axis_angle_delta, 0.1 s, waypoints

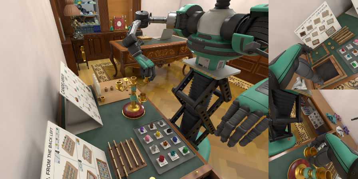R 385 -59 222, 0 0 -100, -57 82 0, 28, tips 15 25 124, 24 69 126, 6 69 125, -10 41 66, -21 39 59. L 395 430 315, 0 1 -100, -100 0 0, 96, tips 15 12 123, 21 -106 124, 4 -106 125, -13 -107 122, -28 -104 102. Base. Camera 734 544 579, -34 -77 -53, -91 41 0

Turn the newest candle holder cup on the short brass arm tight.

right position: 0.0 0.0 0.0; rotation: -0.01 0.00 1.00 40.2; gripper: 2.8; thumb: 0.0 0.0 0.0; index: 0.0 -0.1 0.0; middle: 0.0 -0.1 0.0; ring: 0.0 0.0 0.0; little: 0.0 0.0 -0.2
left position: 0.0 0.0 0.1; rotation: -0.97 -0.09 0.21 0.5
base: 0.0 0.0 0.0
